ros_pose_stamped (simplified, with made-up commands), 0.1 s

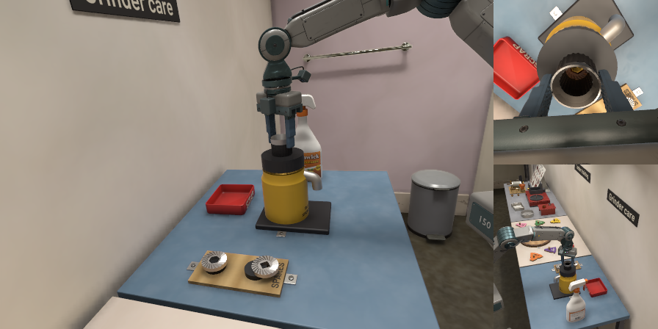R 597 -202 1108, 0 -3 -100, -65 76 -3, 53. Base. Camera 633 490 1320, 8 -93 -36, -99 -4 -12
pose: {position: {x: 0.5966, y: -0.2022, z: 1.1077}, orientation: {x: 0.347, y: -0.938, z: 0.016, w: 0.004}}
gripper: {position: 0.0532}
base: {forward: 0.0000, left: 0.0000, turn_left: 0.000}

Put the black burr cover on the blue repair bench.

pose: {position: {x: 0.5968, y: -0.2027, z: 1.1116}, orientation: {x: 0.564, y: -0.826, z: -0.005, w: 0.001}}
gripper: {position: 0.0433}
